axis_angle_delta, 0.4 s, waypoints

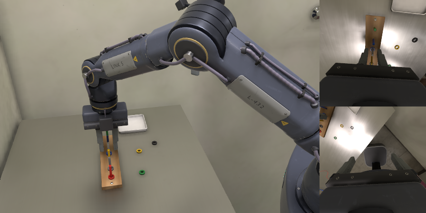R 445 20 1089, 0 0 -100, 0 -100 0, 110. L 605 257 892, 0 0 -100, -71 -71 0, 26. Camera 106 750 1411, 48 -72 -50, -83 -56 0

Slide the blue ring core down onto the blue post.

right position: 0.0 0.1 0.0; rotation: 0.23 -0.95 -0.19 0.1
left position: 0.0 0.0 -1.6; rotation: -0.68 0.73 0.07 0.2
